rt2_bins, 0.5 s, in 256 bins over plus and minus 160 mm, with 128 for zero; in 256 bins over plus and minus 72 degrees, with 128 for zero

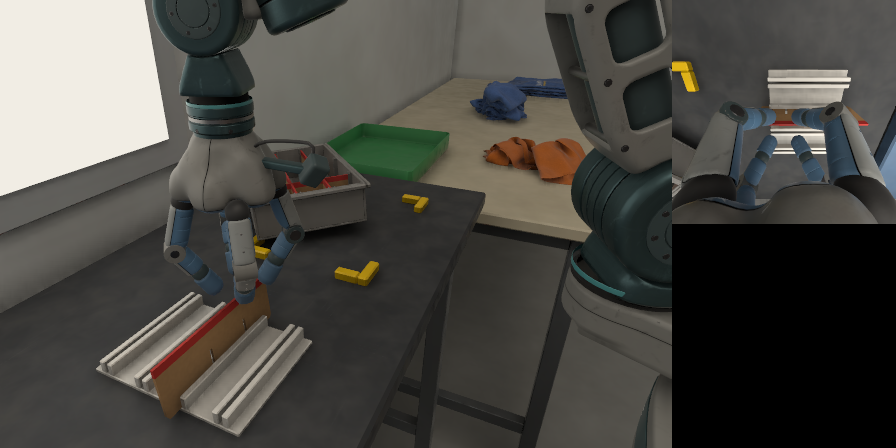R 572 138 91, 0 0 -100, 62 79 0, 37, tips 0 -28 157, 27 0 157, 0 28 157, -27 0 157. Camera 259 426 357, 49 -75 -44, -84 -54 -1

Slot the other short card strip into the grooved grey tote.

0 125 150 109 128 128 128 210 128 131 128 126 128 128 128 126 128 130 128 128
